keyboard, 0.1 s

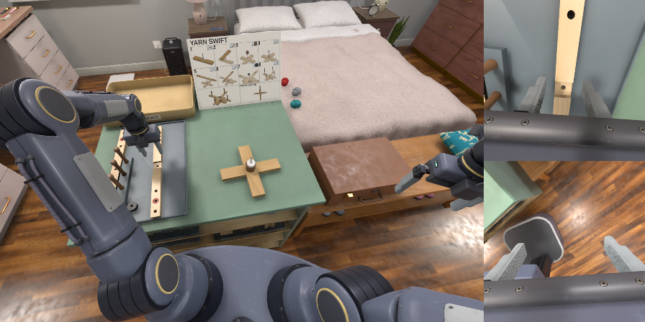R 443 440 207, 0 100 0, 93 0 -37, 110. L -348 622 483, 0 100 0, 98 0 22, 50. Base. Camera 693, 0 82 58, 100 0 0

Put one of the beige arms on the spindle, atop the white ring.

L> f3
